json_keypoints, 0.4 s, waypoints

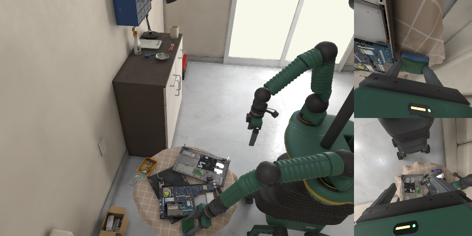R 380 -38 845, 0 0 -100, 0 100 0, 110. L 648 321 477, 56 15 -81, -25 97 0, 64. Base. Camera 618 888 1742, 13 -74 -66, -99 -17 0
{"right": {"points": [380.1, -38.0, 964.6, 379.9, -103.2, 844.7, 379.9, 26.8, 844.4]}, "left": {"points": [580.3, 303.4, 574.3, 637.2, 361.9, 476.8, 658.4, 281.1, 476.5]}, "base": [0.0, 0.0, 0.000]}

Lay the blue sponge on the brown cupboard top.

{"right": {"points": [380.3, -38.1, 964.4, 380.2, -103.2, 844.5, 380.2, 26.8, 844.4]}, "left": {"points": [536.1, 281.3, 572.1, 592.2, 338.0, 473.6, 612.7, 258.9, 473.7]}, "base": [-0.1, 0.2, 0.000]}
